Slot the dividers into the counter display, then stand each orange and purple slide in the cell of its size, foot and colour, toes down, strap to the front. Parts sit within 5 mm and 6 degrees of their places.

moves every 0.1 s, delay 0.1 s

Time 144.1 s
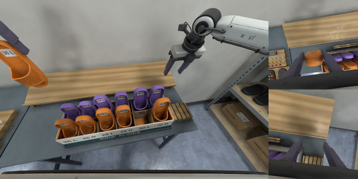C550 R551590355496597525599500517073e607526284 L400543327496598521599501516063e368512255 E500550

L556501491500500499500e512487515
L556501492e514486516
L555501491501500499500e517484518
L555500491e520483520
L555500491e524482521
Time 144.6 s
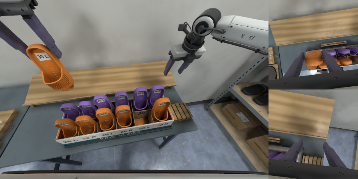C550 R551590355496597525599500517073e607526284 L431543322495597523599501517063e376504263 E500550

L555501491500501499500e528482521
R501500500 L555500491e531482521
L555499491e534481521
L555500491501500499500e537482520
L554500492e540484518
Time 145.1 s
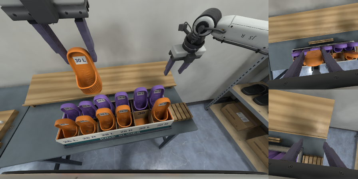C550 R552590355496597525599500517073e607526284 L461543316496597523599500516063e392494275 E500550

L554500491e543485516
L554500491e545486513
L554500491501500500500
L554501491
L552505492
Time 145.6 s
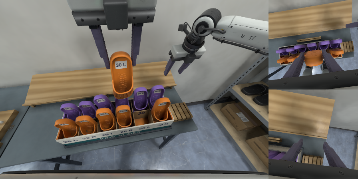C550 R552590355496597525599500517073e607526284 L491543311495597524599501517063e418485283 E500550

L541521494501501499500
L529537496e524507508
R499500500 L514547498e513512510
L504548499e504515512
L499541500e501514510
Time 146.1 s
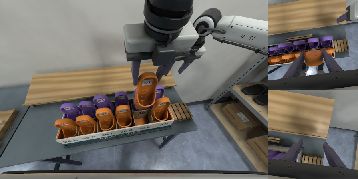C550 R552590355496597525599500517073e607526284 L508561308495597525599500516063e436487288 E500550

L499528500
L500514500
hold
hold
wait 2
L500509501497500498500
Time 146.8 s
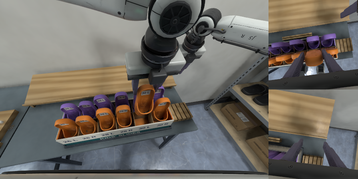C550 R552590355496597525599500517073e607526284 L508571308496597525599500516063e437492291 E500550

L501521502495501497500
L501532503497501497500
L501538502
L501539501500500499500e505515508
L501536500e506513506
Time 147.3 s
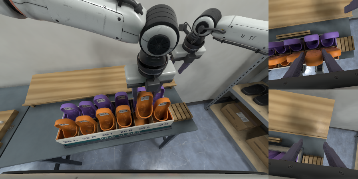C550 R552590355496597525599500517073e607526284 L508584309500598521599497515063e435499295 E500550

L500529500
L499522500500500500503
L500511500
L500503500500500500506
hold
